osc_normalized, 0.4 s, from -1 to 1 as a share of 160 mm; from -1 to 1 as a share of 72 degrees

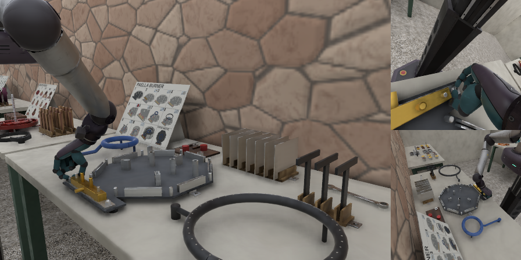R 184 -47 840, 0 0 -100, -87 50 0, 2, tips 19 34 106, 18 57 109, 7 44 63, -10 41 57, -22 41 52. Base. Camera 157 -1024 1189, 41 89 -22, 91 -42 -2

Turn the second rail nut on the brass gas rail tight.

[0.000, 0.003, 0.000, 0.000, 0.000, -0.003, 1.00, 0.000, 0.000, 0.000, 0.000, 0.000, 0.000, 0.000, 0.000, 0.000, 0.000, 0.000, 0.000, -0.003, 0.002, -0.007, 0.000, 0.000, 0.000]
